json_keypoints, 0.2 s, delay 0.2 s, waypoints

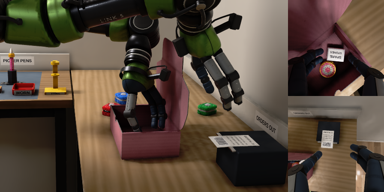R 569 -246 196, 44 7 -89, 14 -99 -1, 71, tips 0 -45 146, 12 44 147, -12 44 147. L 478 -45 58, 22 -21 -95, -70 -71 0, 63, tips 0 40 145, 12 -39 146, -12 -41 146. Base. Camera 275 -1004 410, 19 94 -27, 98 -18 4
{"right": {"points": [516.1, -254.2, 303.2, 562.6, -200.5, 196.2, 575.6, -290.9, 195.4], "thumb": [0.0, -44.6, 145.5], "index": [11.5, 43.8, 146.8], "middle": [-11.5, 43.8, 146.8]}, "left": {"points": [451.9, -19.7, 172.5, 448.8, -74.5, 58.0, 507.0, -15.3, 58.2], "thumb": [0.0, 40.0, 145.3], "index": [11.5, -39.2, 146.2], "middle": [-11.5, -41.1, 146.3]}, "base": [0.0, 0.0, 0.000]}

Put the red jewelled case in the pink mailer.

{"right": {"points": [516.3, -253.4, 303.3, 562.7, -199.6, 196.3, 575.8, -290.3, 195.6], "thumb": [0.0, -44.9, 145.5], "index": [11.5, 44.4, 147.0], "middle": [-11.5, 44.4, 147.0]}, "left": {"points": [442.2, 14.2, 232.0, 453.4, -39.8, 117.4, 497.4, 32.2, 118.8], "thumb": [0.0, 41.3, 145.3], "index": [11.5, -39.3, 146.2], "middle": [-11.5, -40.3, 146.6]}, "base": [-0.8, 0.0, 0.000]}
